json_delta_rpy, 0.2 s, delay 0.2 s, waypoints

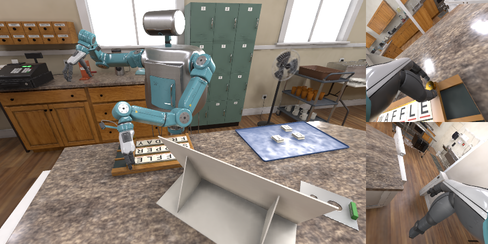R 421 -342 314, 0 0 -100, 100 0 0, 96, tips 15 -12 123, 21 106 124, 4 106 125. L 558 182 55, 1 -1 -100, -48 -88 1, 18, tips 16 -24 124, 15 -70 125, 6 -44 74. Base. Camera 864 675 542, -72 -51 -48, -57 82 -1

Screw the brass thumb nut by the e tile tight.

{"right": {"position": {"x": 0.1, "y": 0.0, "z": -0.1}, "rotation": {"roll": 0.1, "pitch": 0.1, "yaw": 0.0}}, "left": {"position": {"x": -0.4, "y": -1.7, "z": -0.2}, "rotation": {"roll": 0.7, "pitch": 0.6, "yaw": 39.3}, "grip": 0.15, "thumb": {"thumb_x": -1.0, "thumb_y": -0.6, "thumb_z": -0.1}, "index": {"index_x": 0.0, "index_y": 5.1, "index_z": -0.2}, "middle": {"middle_x": -0.3, "middle_y": -0.3, "middle_z": 0.5}}, "base": {"forward": -0.6, "left": 0.2, "turn_left": 0.0}}
